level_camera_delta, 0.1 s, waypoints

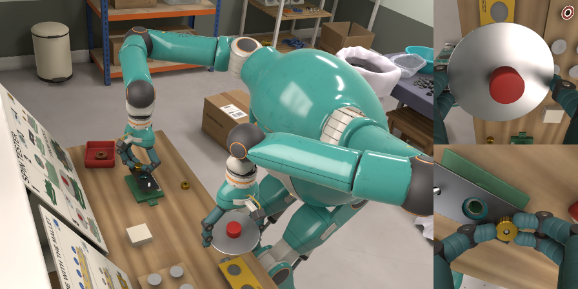R -140 756 957, -1 100 0, -87 -1 49, 16, tips 0 -17 129, 12 15 131, -12 15 131. L 100 669 651, 0 100 0, -89 0 -46, 93, tips 0 58 145, 12 -54 147, -12 -51 147. Base. Camera 797, 6 56 82, 99 -10 0

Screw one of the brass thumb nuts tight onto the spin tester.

R501500500501495500501t500498500i500502500m500501500 L500499501500501500486t500484500i500514501m500508502 B500500500
